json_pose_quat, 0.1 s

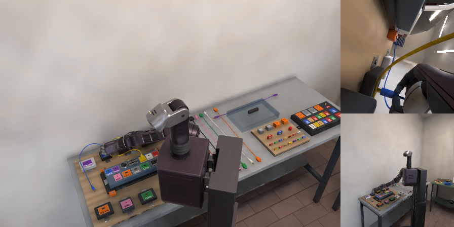R 577 -322 66, 89 -25 -39, 33 93 15, 0, tips 12 30 91, 16 43 92, 6 38 53, -8 36 47, -18 36 43. Base. Camera -143 692 1311, 23 -72 -65, -97 -25 -6
{"arm": {"position": [0.577, -0.322, 0.066], "rotation": [0.552, 0.182, 0.814, -0.029], "gripper": 0.000, "thumb": [0.012, 0.030, 0.091], "index": [0.016, 0.043, 0.092], "middle": [0.006, 0.038, 0.053], "ring": [-0.008, 0.036, 0.047], "little": [-0.018, 0.036, 0.043]}, "base": [0.000, 0.000, 0.000]}

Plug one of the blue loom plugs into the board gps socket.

{"arm": {"position": [0.577, -0.323, 0.073], "thumb": [0.017, 0.044, 0.084], "index": [0.019, 0.031, 0.084], "ring": [-0.009, 0.036, 0.046], "little": [-0.018, 0.035, 0.043]}}
